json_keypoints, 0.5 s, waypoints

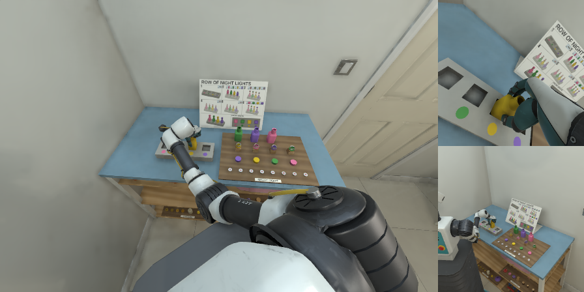R 602 -202 88, 0 0 -100, 81 -59 0, 38, tips 15 21 124, 24 74 125, 6 74 125, -10 43 56, -22 42 51. Base. Head -32 49. Camera 60 -43 680, 56 -34 -76, -52 -85 0
{"arm": {"points": [602.4, -201.6, 207.7, 578.9, -184.8, 87.8, 625.5, -218.5, 87.7], "thumb": [15.1, 21.1, 124.2], "index": [23.6, 73.6, 125.1], "middle": [6.2, 73.6, 125.1], "ring": [-10.1, 43.4, 55.8], "little": [-21.9, 41.7, 51.3]}, "base": [0.0, 0.0, 0.000], "head": [-0.551, 0.854]}

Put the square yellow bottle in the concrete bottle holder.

{"arm": {"points": [602.4, -201.9, 197.8, 585.0, -189.5, 77.8, 619.6, -214.5, 77.8], "thumb": [16.4, 41.6, 118.7], "index": [22.4, 63.1, 123.1], "middle": [6.0, 63.1, 122.0], "ring": [-10.2, 43.7, 55.5], "little": [-21.2, 40.8, 52.1]}}
